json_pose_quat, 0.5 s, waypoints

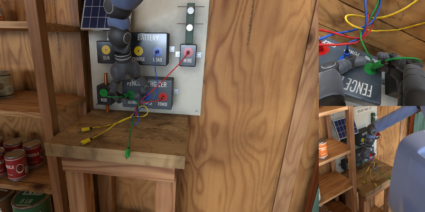R 846 67 859, 36 12 -93, -63 77 -14, 26, tips 0 -26 159, 15 21 160, -15 24 160. Camera 160 -465 1093, 83 48 -29, 50 -86 2
{"arm": {"position": [0.846, 0.067, 0.859], "rotation": [0.193, -0.343, 0.919, -0.005], "gripper": 0.026, "thumb": [0.000, -0.026, 0.159], "index": [0.015, 0.021, 0.160], "middle": [-0.015, 0.024, 0.160]}}

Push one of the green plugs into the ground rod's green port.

{"arm": {"position": [0.837, 0.071, 0.865], "rotation": [0.109, -0.197, 0.974, 0.014], "gripper": 0.024, "thumb": [0.000, -0.024, 0.159], "index": [0.015, 0.023, 0.160], "middle": [-0.015, 0.023, 0.160]}}
